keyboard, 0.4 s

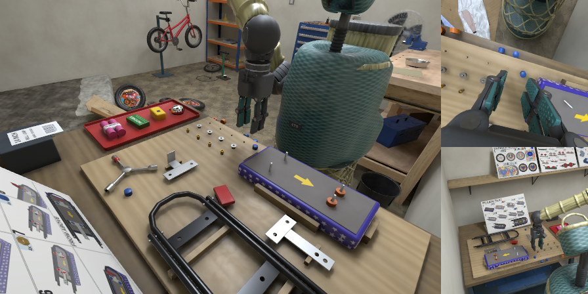R 102 313 594, 1 100 0, 70 -1 -72, 40. Camera 415, 3 56 83, 100 -5 0

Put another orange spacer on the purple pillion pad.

> a44 f12 w76
